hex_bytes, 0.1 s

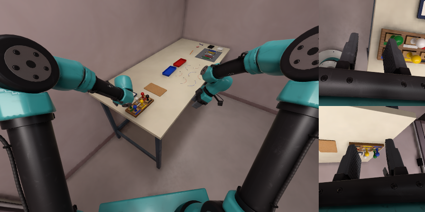R 215 522 534, -48 87 8, -15 0 -99, 43. L -255 538 567, -40 86 31, 60 -1 80, 43. Camera 703, 0 72 70, 100 0 0

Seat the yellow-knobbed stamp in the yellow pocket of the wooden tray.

8007FF8008008008008A78008008008008008008A4
